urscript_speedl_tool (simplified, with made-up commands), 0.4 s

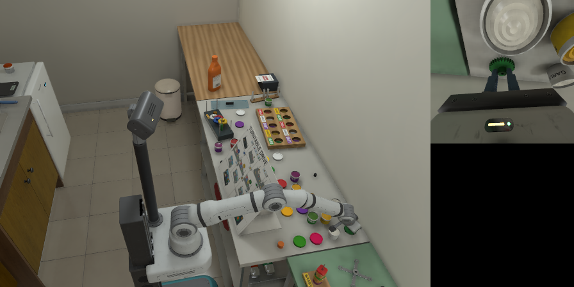R 696 1431 962, 43 87 24, -50 0 87, 20. Base. Camera 1462, 1 67 74, 100 -1 0

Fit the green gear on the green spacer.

speedl(in_tool([-0.037, 0.000, -0.091, 0.01, 0.00, 0.02]), a=5)
rq_move(218)
set_base([0.000, 0.000, 0.000])
